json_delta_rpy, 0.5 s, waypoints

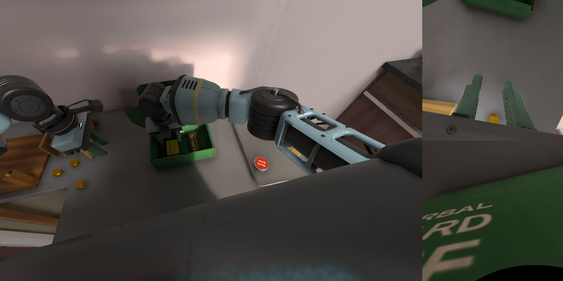R 536 50 848, 3 0 -100, -2 -100 0, 58. L 485 241 946, 5 -15 -99, -100 -2 -5, 29. Base. Head -14 56. Camera 156 -18 1354, 55 -14 -83, -25 -97 0

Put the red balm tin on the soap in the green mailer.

{"right": {"position": {"x": -33.0, "y": -63.0, "z": 63.3}, "rotation": {"roll": -0.1, "pitch": 0.3, "yaw": 14.4}, "grip": 0.56}, "left": {"position": {"x": -0.2, "y": 0.0, "z": -0.5}}}
